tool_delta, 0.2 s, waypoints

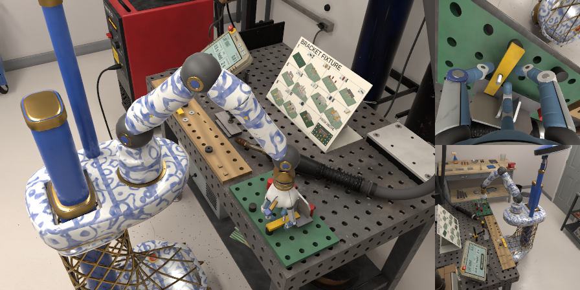R 199 982 769, 5 100 -3, -45 4 89, 38, tips 0 -35 147, 19 11 146, -20 12 146. Base. Camera 1031, 0 66 75, 100 0 0

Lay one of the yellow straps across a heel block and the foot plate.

R499500479499499499533t500491500i518510500m484509500 B500500500
